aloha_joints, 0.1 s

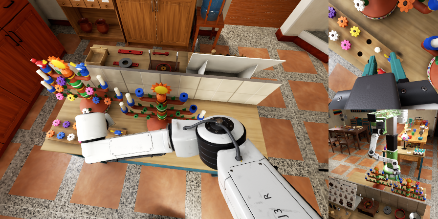R joints -17 58 -105 90 34 -65 64, 610 538 146, 23 36 -91, 85 -52 0, 32. Torso joints 599. Base. Head 20 63. Camera 502 217 720, 43 16 -89, 35 -94 0
[-0.303, 1.014, -1.829, 1.571, 0.594, -1.139, 1.125, 0.34, 0.599, 0.000, 0.000, 0.000, 0.352, 1.100]

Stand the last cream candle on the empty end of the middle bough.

[-0.331, 1.010, -1.869, 1.483, 0.629, -0.996, 0.986, 0.34, 0.599, 0.000, 0.000, 0.000, 0.353, 1.099]
